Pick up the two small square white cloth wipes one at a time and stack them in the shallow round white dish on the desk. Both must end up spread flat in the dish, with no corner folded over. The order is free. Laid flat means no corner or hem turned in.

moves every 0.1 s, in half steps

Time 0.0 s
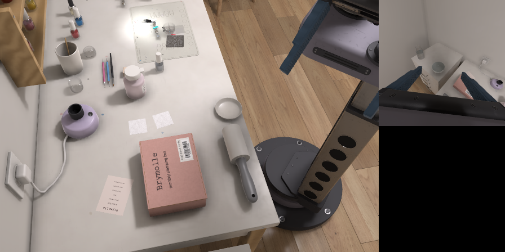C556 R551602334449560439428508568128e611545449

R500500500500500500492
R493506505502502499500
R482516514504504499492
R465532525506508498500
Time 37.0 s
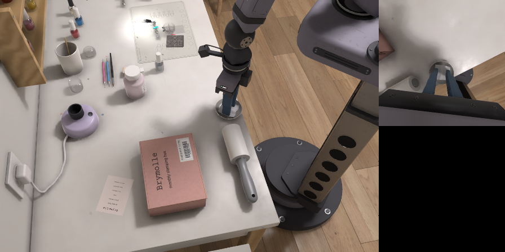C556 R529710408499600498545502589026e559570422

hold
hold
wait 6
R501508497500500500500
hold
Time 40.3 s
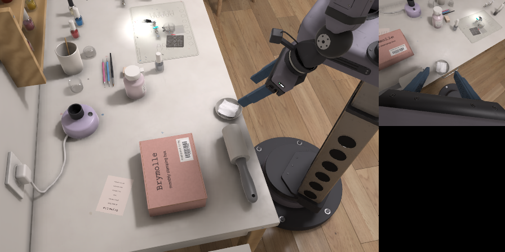C556 R540683401453585523545500589080e591554414

hold
R500500500500502500500
hold
R500500500500500500500
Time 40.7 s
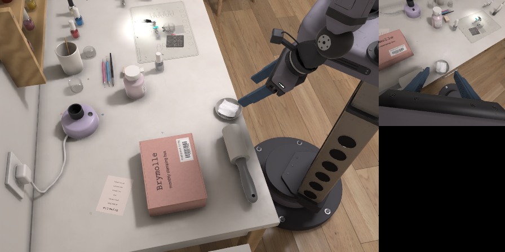C556 R540683401453585524545500589080e591554414

hold
hold
hold
hold
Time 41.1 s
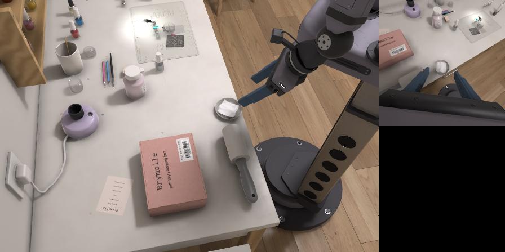C556 R540682401453585524545500589080e591554414

hold
hold
hold
hold
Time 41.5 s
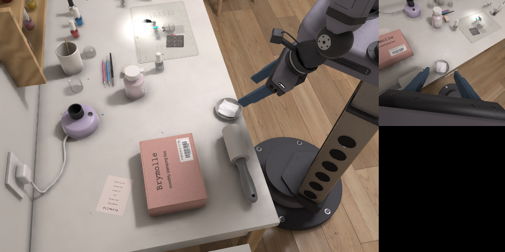C556 R540682401453585524545500589080e591554414

done
